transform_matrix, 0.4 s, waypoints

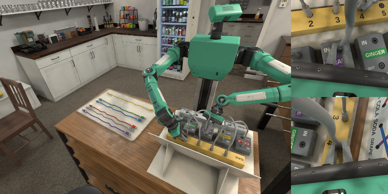R 694 11 69, -20 57 -80, 95 33 0, 14. L 584 104 70, 58 -22 -78, -36 -93 -1, 14. Base. Camera 1287 115 775, -70 -42 -57, -48 87 -5
right matrix: -0.259 0.945 -0.199 0.694 0.757 0.327 0.566 0.011 0.600 -0.004 -0.800 0.069; gripper: 0.014
left matrix: 0.730 -0.357 0.582 0.584 -0.285 -0.934 -0.215 0.104 0.621 -0.009 -0.784 0.070; gripper: 0.014
base: 0.000 0.000 0.000

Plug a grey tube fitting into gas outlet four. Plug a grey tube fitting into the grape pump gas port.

right matrix: -0.247 0.947 -0.203 0.695 0.756 0.320 0.571 0.010 0.606 -0.012 -0.795 0.071; gripper: 0.000
left matrix: 0.733 -0.357 0.579 0.585 -0.289 -0.934 -0.210 0.104 0.616 -0.013 -0.788 0.071; gripper: 0.000
